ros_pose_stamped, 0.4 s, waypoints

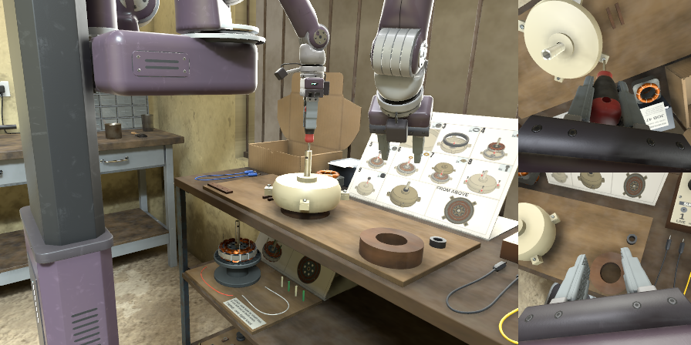R 388 -293 221, 58 28 -76, 45 -89 2, 46. L 491 66 232, 0 0 -100, 56 83 0, 32. Base. Camera -242 -705 352, 57 78 -24, 81 -59 1
right_pose: {position: {x: 0.3881, y: -0.2932, z: 0.2208}, orientation: {x: -0.912, y: -0.219, z: -0.338, w: 0.073}}
right_gripper: {position: 0.0460}
left_pose: {position: {x: 0.4912, y: 0.0658, z: 0.2317}, orientation: {x: -0.293, y: -0.956, z: -0.001, w: 0.002}}
left_gripper: {position: 0.0317}
base: {forward: 0.0000, left: 0.0000, turn_left: 0.000}

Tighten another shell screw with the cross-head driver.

right_pose: {position: {x: 0.3882, y: -0.2931, z: 0.2206}, orientation: {x: -0.912, y: -0.219, z: -0.338, w: 0.073}}
left_pose: {position: {x: 0.4907, y: 0.0634, z: 0.2318}, orientation: {x: 0.179, y: -0.984, z: -0.002, w: 0.003}}
left_gripper: {position: 0.0225}
base: {forward: 0.0001, left: 0.0001, turn_left: 0.000}
